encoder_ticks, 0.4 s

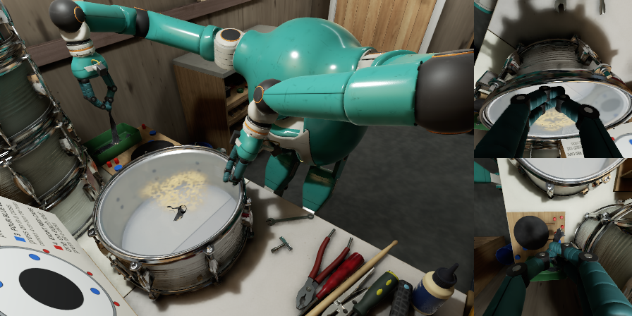R joints 104 95 -59 99 107 -104 30, 464 -387 1035, 0 2 -100, 100 5 0, 0, tips 0 -3 145, 12 2 146, -12 2 147. L joints 129 59 -95 139 -108 61 156, 389 25 914, 34 -28 -90, 74 67 7, 0, tips 0 -5 140, 12 9 138, -12 -1 146. Torso joints 403. Base. Camera 718 377 1378, -55 -54 -64, -65 75 -7
3233,3132,1381,3179,3265,865,2387,0,0,-3,145,12,2,146,-12,2,147,3515,2722,972,3631,818,2737,3828,0,0,-5,140,12,9,138,-12,-1,146,403,0,0,2048

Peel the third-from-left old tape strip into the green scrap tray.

3129,3191,1363,3011,3221,924,2130,0,0,27,125,12,-20,133,-12,-21,133,3494,2716,958,3627,795,2731,3833,0,0,5,146,12,-4,147,-12,-4,147,402,0,0,2048
